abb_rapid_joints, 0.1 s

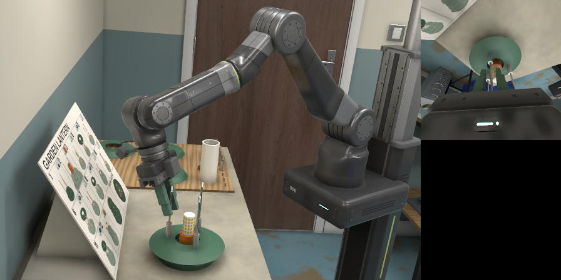R joints -3 58 51 18 82 55, 676 39 938, -20 30 -93, -83 -55 0, 21. Torso joints 483. Base. Camera 1223 917 1478, -56 -76 -34, -82 56 9
MoveAbsJ [-3.0,58.1,50.9,18.0,82.5,55.2], vmax, fine, tool0;
g_MoveTo 21.5;
Set_torso [482.6];
Set_base [0.0,0.0,0.0];

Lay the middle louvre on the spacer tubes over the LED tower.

MoveAbsJ [-2.9,55.0,48.6,17.9,87.8,56.9], vmax, fine, tool0;
Set_base [-0.1,0.1,0.0];
